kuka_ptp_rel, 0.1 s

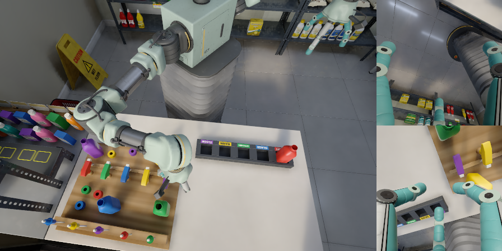R joints 94 82 -82 103 -131 126 -7, 387 -506 233, 0 0 -100, -96 28 0, 50, tips 0 -32 146, 29 17 146, -28 16 146. L joints 127 38 -99 97 -104 126 -75, 451 198 416, 0 0 -100, 0 -100 0, 142, tips 0 82 147, 71 -41 147, -71 -41 147. Torso joints 452. Base. Camera 526 -591 879, -34 34 -88, 72 69 -1

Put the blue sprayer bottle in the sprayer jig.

R: PTP_REL {A1 -0.64, A2 2.47, A3 0.27, A4 -2.41, A5 -0.39, A6 -0.32, A7 4.09}
R: GRIP(49.7)
